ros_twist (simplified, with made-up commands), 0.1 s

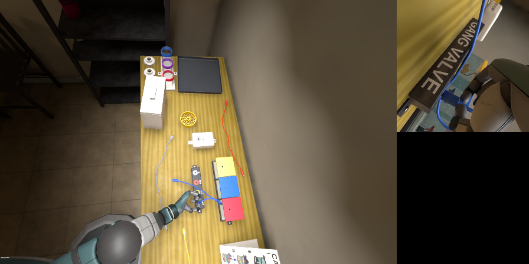R 368 -534 865, -9 -96 -26, 100 -9 0, 0, tips 17 35 106, 19 54 107, 7 45 66. Base. Camera 313 -386 1818, 40 -10 -91, 6 -99 14

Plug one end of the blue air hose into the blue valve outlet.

twist: {linear: {x: 0.000, y: 0.000, z: 0.000}, angular: {x: 0.00, y: 0.00, z: 0.00}}
gripper: {position: 0.016}
thumb: {thumb_x: 0.000, thumb_y: -0.016, thumb_z: 0.005}
index: {index_x: -0.001, index_y: 0.020, index_z: -0.002}
middle: {middle_x: 0.000, middle_y: 0.003, middle_z: -0.013}
cmd_vel: {linear: {x: 0.000, y: 0.000}, angular: {z: 0.00}}
